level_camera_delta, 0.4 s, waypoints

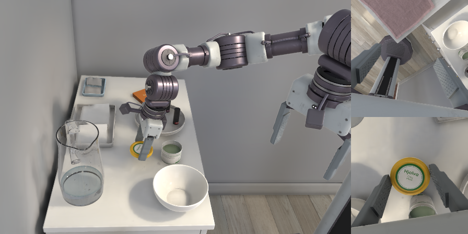R -34 717 772, -21 98 -4, -20 0 98, 71. L 278 408 460, 0 100 0, -67 0 74, 104. Camera 771, 6 60 80, 99 -10 0

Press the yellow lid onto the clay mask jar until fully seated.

R575482520500500498491 L500500500500500500500
